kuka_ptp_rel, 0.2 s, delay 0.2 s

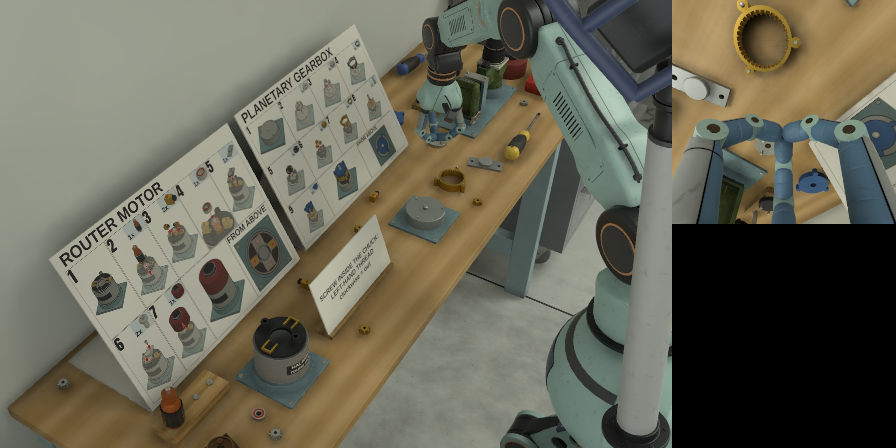R joints 36 46 73 6 54 -49, 478 -364 67, 0 0 -100, 99 17 0, 1, tips 0 -11 133, 7 3 133, -7 3 134. Torso joints 256. Base. Camera -99 986 1086, 40 -64 -66, -85 -52 0

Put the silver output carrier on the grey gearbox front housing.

PTP_REL {A1 0.94, A2 2.50, A3 -4.83, A4 -0.61, A5 1.22, A6 2.83}
GRIP(49.7)
SET_thumb({thumb_x 0.0, thumb_y -1.7, thumb_z 1.2})
SET_index({index_x 1.6, index_y 1.5, index_z 1.2})
SET_middle({middle_x -1.8, middle_y 1.4, middle_z 1.2})
